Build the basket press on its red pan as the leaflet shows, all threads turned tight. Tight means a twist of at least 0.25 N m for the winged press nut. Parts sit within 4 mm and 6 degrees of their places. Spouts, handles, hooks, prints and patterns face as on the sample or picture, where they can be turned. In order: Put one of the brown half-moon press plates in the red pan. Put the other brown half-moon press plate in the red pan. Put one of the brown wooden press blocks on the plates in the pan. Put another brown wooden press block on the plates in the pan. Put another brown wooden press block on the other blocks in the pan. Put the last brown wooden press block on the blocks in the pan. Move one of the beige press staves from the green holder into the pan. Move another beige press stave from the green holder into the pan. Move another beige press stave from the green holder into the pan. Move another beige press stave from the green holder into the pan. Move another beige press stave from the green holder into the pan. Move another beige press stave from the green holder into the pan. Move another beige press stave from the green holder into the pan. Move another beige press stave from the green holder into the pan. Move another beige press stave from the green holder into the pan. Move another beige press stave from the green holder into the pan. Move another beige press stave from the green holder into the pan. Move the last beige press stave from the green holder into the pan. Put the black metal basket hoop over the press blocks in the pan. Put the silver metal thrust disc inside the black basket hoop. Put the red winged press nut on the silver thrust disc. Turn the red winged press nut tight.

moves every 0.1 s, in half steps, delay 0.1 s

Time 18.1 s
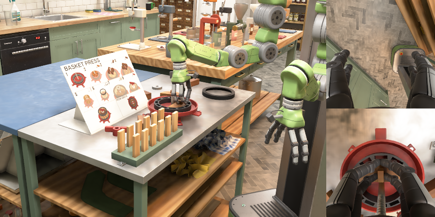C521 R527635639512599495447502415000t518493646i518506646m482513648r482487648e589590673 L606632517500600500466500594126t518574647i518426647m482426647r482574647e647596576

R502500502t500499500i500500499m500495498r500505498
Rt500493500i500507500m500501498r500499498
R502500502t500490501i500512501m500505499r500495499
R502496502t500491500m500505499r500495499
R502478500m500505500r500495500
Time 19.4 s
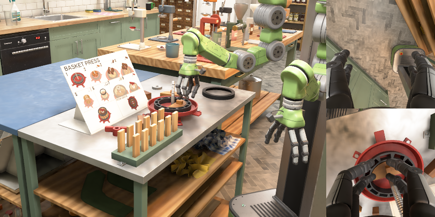C521 R534630645493599491426489434024t518480647i518520647m482519646r482481647e603599680 L606632517500600500466500594126t518574647i518426647m482426647r482574647e647595576

R500518570504536500500
R475514580504538496500
R454508586503538494500
R442502589503536492500
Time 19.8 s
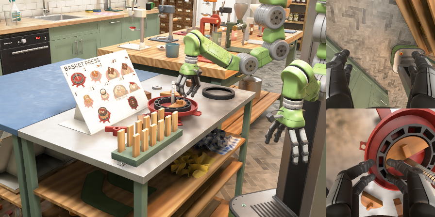C521 R530633661493600495410491457024t518480647i518520647m482520646r482480647e603601684 L606632517500600500466500594126t518574647i518426647m482426647r482574647e647596576

R438502589503536492500
R438500587501536492500
R442500583501534492500
R454500564501526494500
